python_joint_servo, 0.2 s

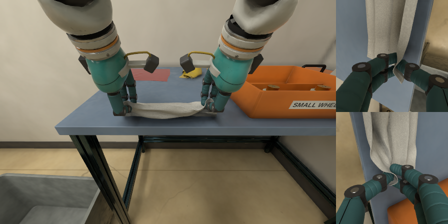R joints 93 52 -91 119 56 -73 97, 474 -105 53, 48 -1 -88, 88 -1 48, 0, tips 0 -6 146, 12 5 147, -12 3 148. L joints 123 41 -126 118 -120 46 -65, 474 98 52, 48 0 -88, -88 1 -48, 0, tips 0 15 143, 12 5 145, -12 4 144. Torso joints 482. Base. Head 0 32. Camera 198 0 199, 85 0 -53, 0 -100 0
right.servo_j([1.622, 0.900, -1.583, 2.076, 0.970, -1.280, 1.686])
right.gripper.move(0.000)
right.move_thumb(0.000, -0.006, 0.146)
right.move_index(0.012, 0.005, 0.147)
right.move_middle(-0.012, 0.003, 0.148)
left.servo_j([2.139, 0.722, -2.203, 2.060, -2.091, 0.806, -1.127])
left.gripper.move(0.000)
left.move_thumb(0.000, 0.015, 0.143)
left.move_index(0.012, 0.005, 0.145)
left.move_middle(-0.012, 0.004, 0.144)
torso.move(0.482)
base.move(0.000, 0.000, 0.000)
head.move(-0.001, 0.560)

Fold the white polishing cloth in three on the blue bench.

right.servo_j([1.632, 0.893, -1.569, 1.998, 1.097, -1.251, 1.587])
right.move_thumb(0.000, 0.012, 0.137)
right.move_index(0.012, -0.009, 0.141)
right.move_middle(-0.012, -0.012, 0.140)
left.servo_j([2.123, 0.738, -2.180, 1.991, -1.928, 0.770, -1.305])
left.move_thumb(0.000, 0.007, 0.140)
left.move_index(0.012, 0.011, 0.141)
left.move_middle(-0.012, 0.011, 0.140)
torso.move(0.483)
head.move(0.001, 0.560)
